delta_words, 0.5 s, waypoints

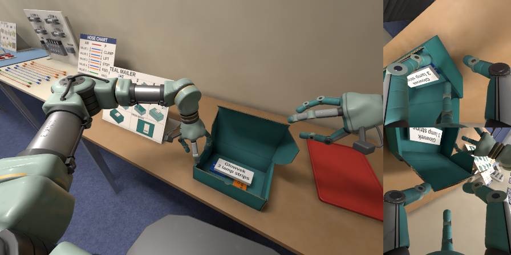R 299 265 339, -58 63 52, -41 -77 48, 66, tips 0 -41 147, 35 20 146, -36 21 147. L 20 457 395, 17 98 -9, -86 19 48, 66, tips 0 41 147, 36 -20 147, -35 -21 147. Base. Head 20 40. Camera 1349, 0 65 76, 100 0 0

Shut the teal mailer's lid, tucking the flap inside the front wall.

R right 65 down 33 near 1 tipnear 4 ccw 9 tipright 9 close 1t500501500i500500500m500500500 L down 11 near 1 tipaway 1 tipleft 1 open 1t500500500i500499501m499502501 B500500500
